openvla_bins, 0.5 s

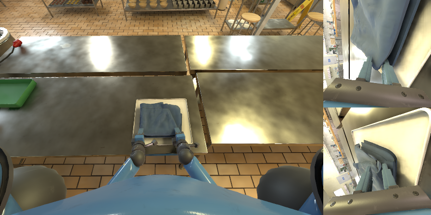R 98 158 841, -10 -37 92, 7 92 38, 28. L -130 162 837, -6 -38 92, 2 92 38, 28. Base. Head 0 57. Camera 853, 0 -54 -84

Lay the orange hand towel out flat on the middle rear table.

129 128 129 128 128 128 75 129 128 128 128 128 128 76 128 128 128 128 128
